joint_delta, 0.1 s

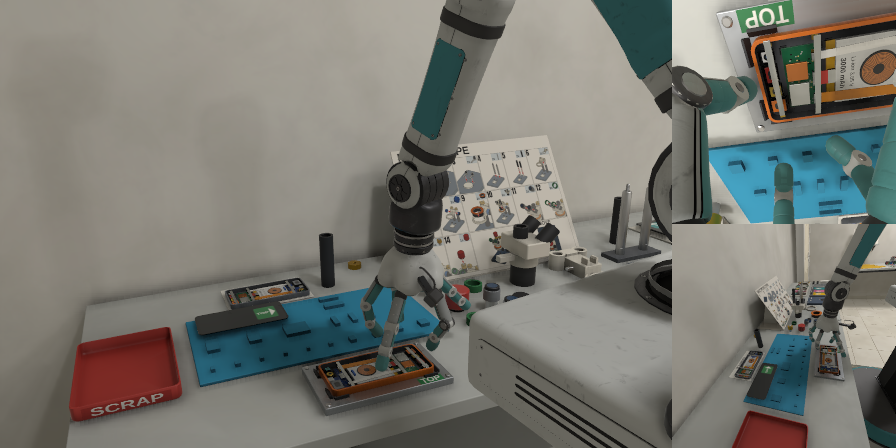R joints -10 28 129 -4 17 -6, 476 65 55, 10 -1 -99, 94 33 10, 76, tips 0 -46 146, 112 -37 129, 27 37 147, -27 37 147, -113 -36 129. Torso joints 663. Base. Camera -198 530 501, 85 -43 -31, -46 -88 -4

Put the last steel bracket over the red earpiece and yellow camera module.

R499498502478489615499t500500500i500500501m500500499r500500499l500500500
